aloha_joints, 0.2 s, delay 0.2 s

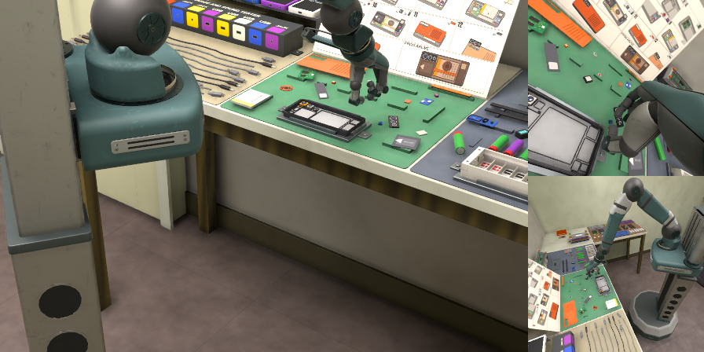R joints -22 43 114 -11 -4, 544 215 50, -4 -6 -100, 90 43 -6, 8, tips 17 29 106, 18 60 107, 7 43 74. Torso joints 694. Base. Camera -100 -1131 767, 26 82 -51, 95 -30 0
[-0.392, 0.751, 1.997, -0.190, -0.061, 0.09, 0.017, 0.029, 0.106, 0.018, 0.060, 0.107, 0.007, 0.043, 0.074, 0.694, 0.000, 0.000, 0.000]

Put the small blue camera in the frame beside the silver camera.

[-0.403, 0.759, 2.032, -0.329, -0.348, 0.05, 0.017, 0.033, 0.106, 0.018, 0.060, 0.108, 0.006, 0.043, 0.075, 0.694, 0.000, 0.000, 0.000]
